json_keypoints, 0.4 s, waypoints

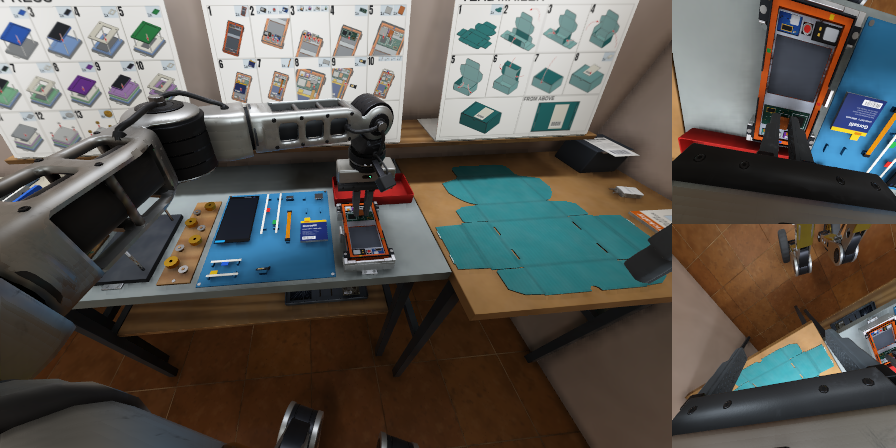R 295 -260 246, 0 0 -100, 0 100 0, 110. L 527 70 47, 0 0 -100, -34 94 0, 12. Base. Head 15 45. Camera 119 21 408, 68 18 -71, 26 -97 0
{"right": {"points": [295.0, -260.0, 366.4, 295.0, -325.0, 246.4, 295.1, -195.0, 246.4]}, "left": {"points": [526.0, 70.3, 167.1, 521.1, 85.3, 47.1, 532.0, 54.7, 47.2]}, "base": [0.0, 0.0, 0.000], "head": [0.261, 0.786]}

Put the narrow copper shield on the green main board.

{"right": {"points": [295.3, -259.9, 366.4, 295.2, -324.8, 246.4, 295.3, -194.8, 246.4]}, "left": {"points": [526.1, 70.3, 162.1, 521.5, 84.2, 42.0, 531.7, 55.9, 42.1]}}
